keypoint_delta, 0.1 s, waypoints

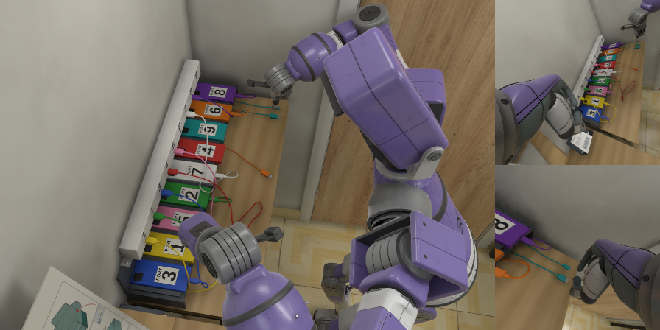R 97 1128 1042, -3 100 -5, 26 5 96, 5, tips 18 32 106, 18 62 108, 6 43 74, -10 40 66. L -70 814 380, 0 100 0, 58 0 -82, 5, tips 17 -32 106, 18 -62 108, 6 -43 74, -10 -41 66. Base. Camera 2078, 0 82 58, 100 0 0

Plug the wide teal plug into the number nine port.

R532546506499499495502500504t500500500i500500500m500500500r500500500 L500500501504499495498499502t500500501m500500499r500500500 B500500500
